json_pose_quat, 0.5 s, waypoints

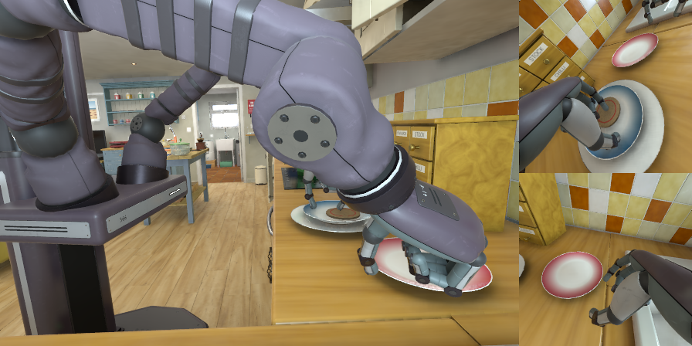R 731 -375 56, 2 47 -88, 100 -5 0, 38, tips 15 5 139, 15 80 141, 7 35 80, -9 33 70, -22 32 63. L 664 -59 42, 8 -3 -100, -92 38 -9, 29, tips 14 -10 140, 15 -74 141, 7 -35 80, -9 -32 70, -22 -32 63. Camera 611 -695 231, -16 97 -17, 99 16 -4
{"right": {"position": [0.731, -0.375, 0.056], "rotation": [0.167, -0.702, -0.670, -0.174], "gripper": 0.038, "thumb": [0.015, 0.005, 0.139], "index": [0.015, 0.080, 0.141], "middle": [0.007, 0.035, 0.080], "ring": [-0.009, 0.033, 0.070], "little": [-0.022, 0.032, 0.063]}, "left": {"position": [0.664, -0.059, 0.042], "rotation": [0.025, -0.557, 0.829, -0.036], "gripper": 0.029, "thumb": [0.014, -0.010, 0.140], "index": [0.015, -0.074, 0.141], "middle": [0.007, -0.035, 0.080], "ring": [-0.009, -0.032, 0.070], "little": [-0.022, -0.032, 0.063]}}

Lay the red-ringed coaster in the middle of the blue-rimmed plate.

{"right": {"thumb": [0.015, 0.004, 0.139], "middle": [0.007, 0.034, 0.080], "little": [-0.022, 0.031, 0.063]}, "left": {"position": [0.662, -0.058, 0.065], "rotation": [0.011, -0.558, 0.830, -0.016], "gripper": 0.030, "thumb": [0.015, -0.010, 0.140], "little": [-0.022, -0.032, 0.062]}}
